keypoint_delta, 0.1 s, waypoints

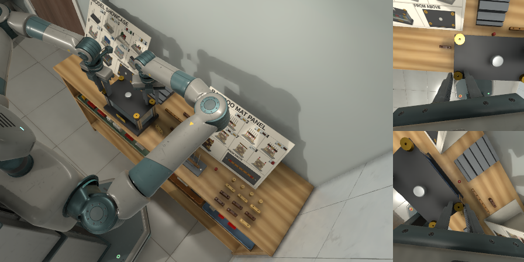R -120 992 637, 1 100 0, 100 -1 8, 34. L -337 992 683, 0 100 0, 89 0 -46, 34. Base. Camera 1141, 8 89 44, 100 -9 0

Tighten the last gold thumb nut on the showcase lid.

R501500501529500455467501544 L500500501498499553503499444 B500500500
